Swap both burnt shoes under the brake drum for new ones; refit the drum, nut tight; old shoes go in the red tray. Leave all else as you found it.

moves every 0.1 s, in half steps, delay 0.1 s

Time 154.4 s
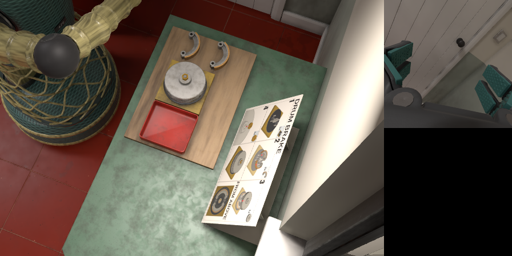C570 R491883556559508581577463448112e413819415

hold
R499498490498500501500
R500496470495500504494
R499494441490502508500
R500492413484504510491
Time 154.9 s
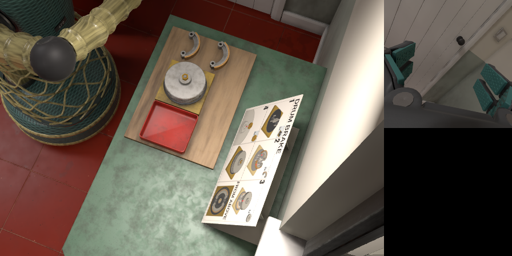C570 R491883552559511580577463448106e411818413

R499488397475504515500e408458449
R500488390470506519490e396446462
R500488388465508521500e393440477
R501488386460508524489
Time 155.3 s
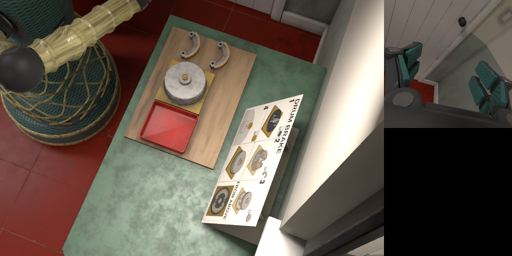C570 R491881529559532574580463452089e393811402

R501488386458510525500
R499490386456510526489e414432534
R500490388454512526500e428438544
R501492386453512524489e440442554
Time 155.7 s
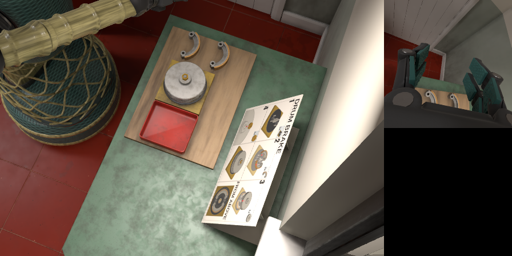C570 R490878504555562556583464458070e373798402

R500494384453512524500e454446562
R500498384453514524491e468452566
R500504384455514522500e480460564
R502510383456512519494e490468563
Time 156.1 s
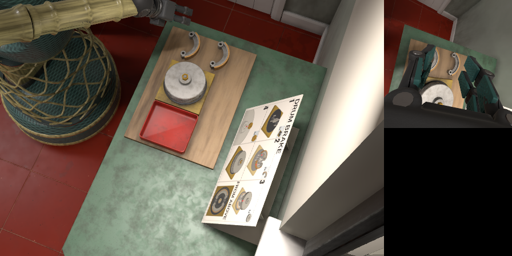C570 R490878479546584527586466462053e362788412

R502512389462512517500e499474553
R501514398469510515500
R500516413476506510500
R499516430481504506500
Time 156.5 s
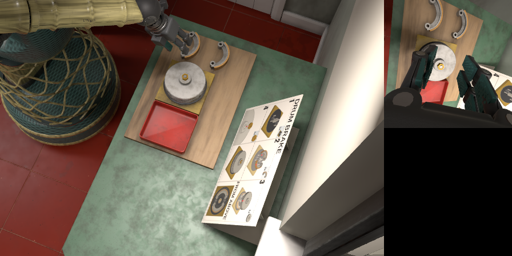C570 R490880455536593503587467464047e361784421

R500512451487504505500e506498513
R502506470492502503497
R503504484496502501500
hold
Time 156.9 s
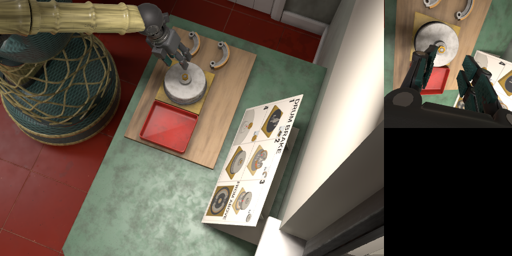C570 R490883446534594496588467465047e361783422

R501500502498500501500
hold
hold
hold
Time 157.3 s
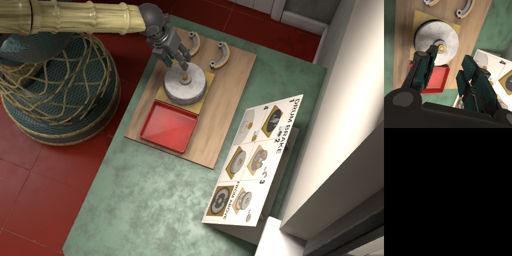C570 R490883445533594495588467465044e362783423

R501504502
R504520501500500506500
R510538499501500516493
R516558497505500528500e573534479
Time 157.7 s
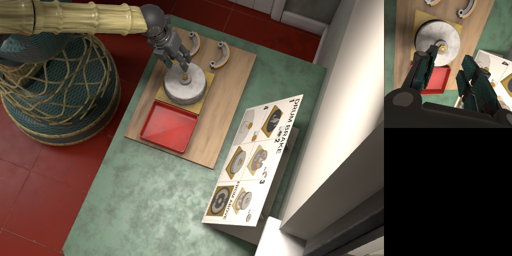C570 R490884446532595495588468465044e364784423

R518568496506500536489e589548476
R518568496505498534500e589548482
R516562499505498526500e577544491
R511550501501500516500e553532495
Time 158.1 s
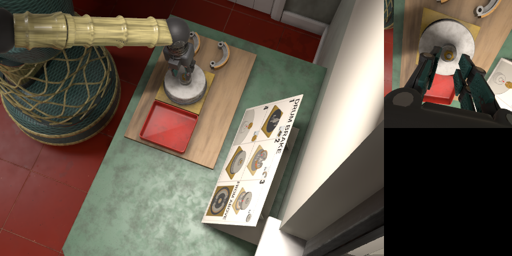C570 R494899445507600499593493465033e381792419

R504542501501500510500e535522497
R500532500
R500524500500500500466
R498512501
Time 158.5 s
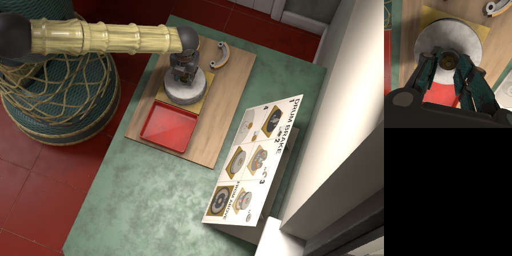C570 R495908444500600500594500465033e390798418

hold
R500500500
R498500501
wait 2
R498500501500456500500e501520466
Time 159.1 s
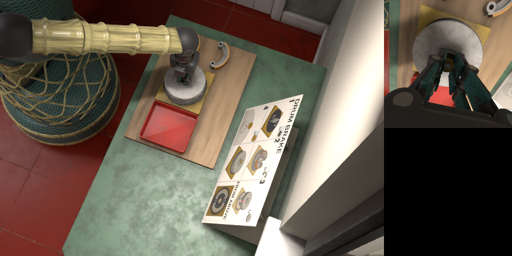C570 R495909445500600500594500465015e390798418

R498500501500412500500
R498500501500394500500e502548425
R498500501500394500500
R498500501501394502500e505552433
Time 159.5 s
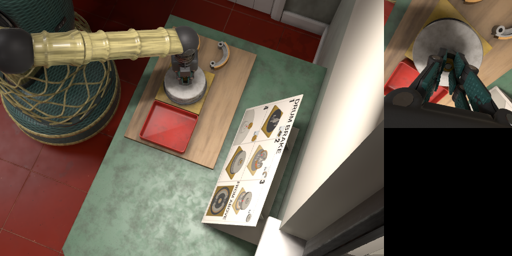C570 R495909445500600499599500515015e390804408

R498500501501394502500
R498500501500392500500e505554441
R498500501502392499500
R498500501503392501500e505552452
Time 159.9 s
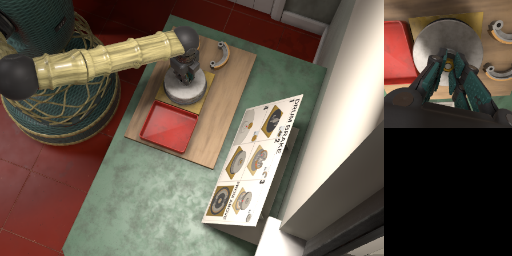C570 R495909445500600499558500581015e391814396

R498500501500394500500e506552456
R498500501500394500500
R498500501500394500500e507548464
R498500501500394500500
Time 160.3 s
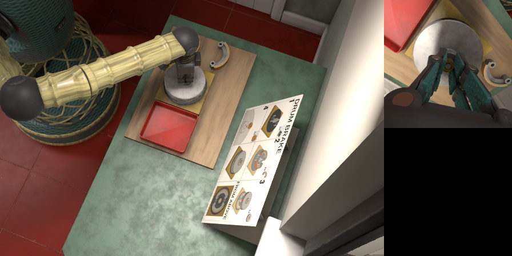C570 R495909445500600500492500600015e393825387

R497498499500392500500e509546470
R497498499500392500500
R497498499500394500500e508544474
R498498501500394500500
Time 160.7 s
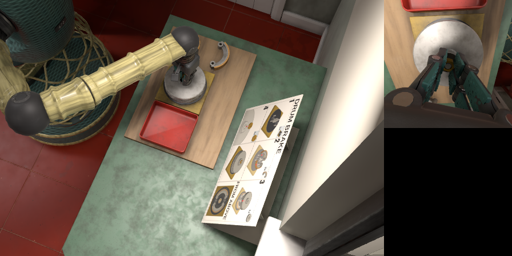C570 R495909445500600500417500556015e394834381

R498498501500394500500e508542480
R498498501500394500500
R497498499500394500500e509540482
R497498499500394500500
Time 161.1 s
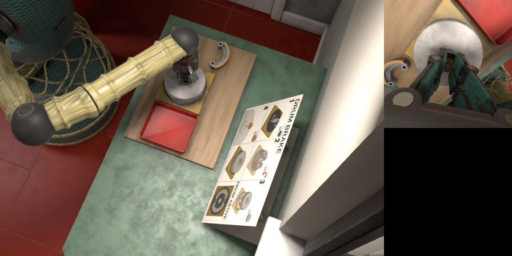C570 R495909445500600500401500490015e396843376

R497498499500394500500e508538487
R497498499500396500500
R497498499500394500500e507534489
R497498499500394500500e509536489
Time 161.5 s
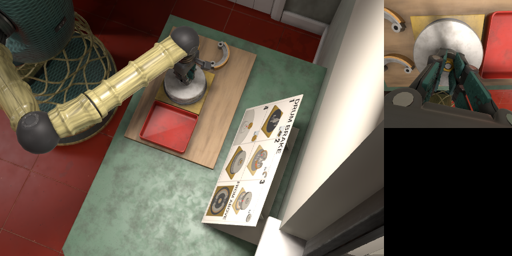C570 R495909445500600500446500416015e398850374

R497498499500394500500
R497498499500394500500e506528492
R497498499500402500500e506530492
R497498499500438500500
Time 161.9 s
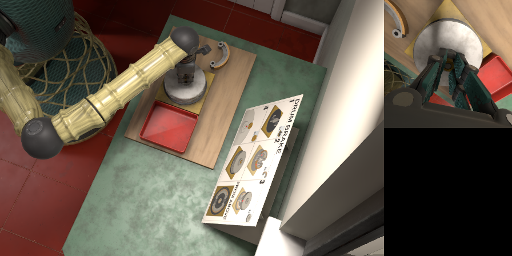C570 R495909445500600500522500402015e399857372

R497498499500478500500
hold
hold
R500500500500500500500
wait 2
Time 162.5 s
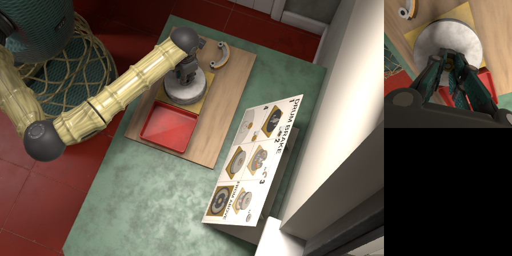C570 R495909445500600500548500412015e400859371

hold
R500500500500500500500
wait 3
R500500500500500500512
hold
R498498501
R498498501500502500500
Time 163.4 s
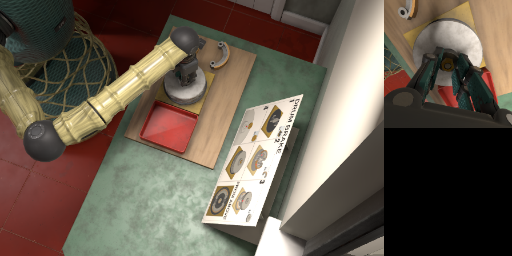C570 R495909445500600500548500413027e400859371

R501498502500512500500
R501500502500546500500e497486503
R501500502500582500500e496478506
R500500500500600500500e494472508
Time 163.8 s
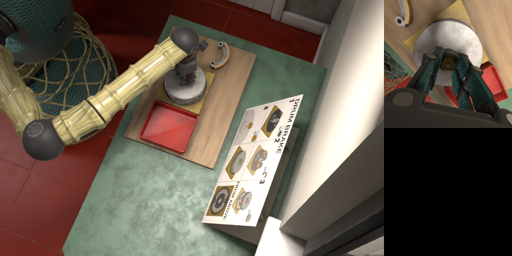C570 R495909445500600500526500403027e399858371

R500498500500606500500e492470509
R500498500500608500500
R500498500500606500500e493468511
R499500503500606500500
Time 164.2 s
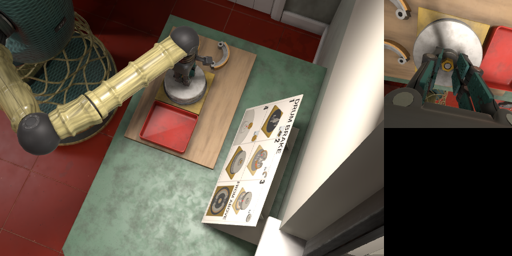C570 R495909445500600500458500409027e398851373

R500500500500606500500e493468511
R500498500500606500500
R500498500500608500500e492466513
R500500500500608500500
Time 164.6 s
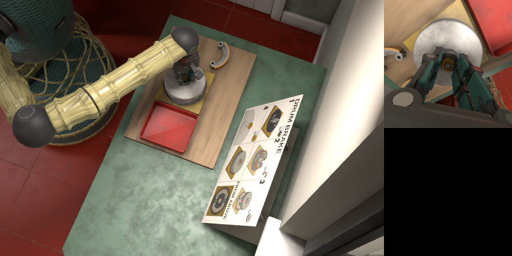C570 R495909445500600500403500477027e396844376

R500500500502606499500e491464518
R501498502500606500500
R499500503500606500500e493462522
R499498503500606500500
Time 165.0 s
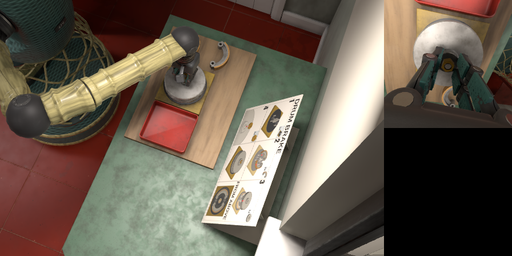C570 R495909445500600500416500554027e395835380

R500500500502608499500e491460524
R500498500500606500500
R500500500501606502500e494456532
R501498502500606500500e492458532
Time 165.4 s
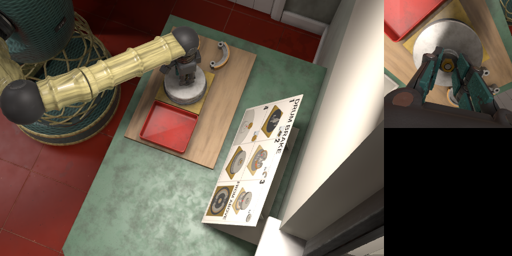C570 R495909445500600500481500598027e393826386

R500498500500606500500
R498500501500606500500e493452542
R501498502500606500500
R500500500500608500500e494452551
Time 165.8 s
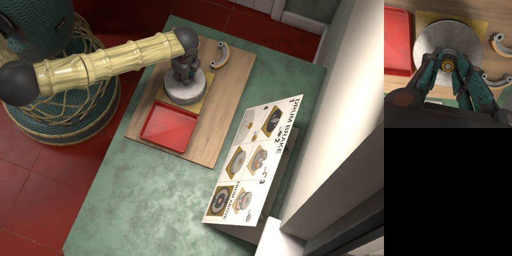C570 R495909445500600500557500582027e391816394

R500498500500606500500
R500498500500606500500e495454559
R500498500500600500500
R500500500500562500500
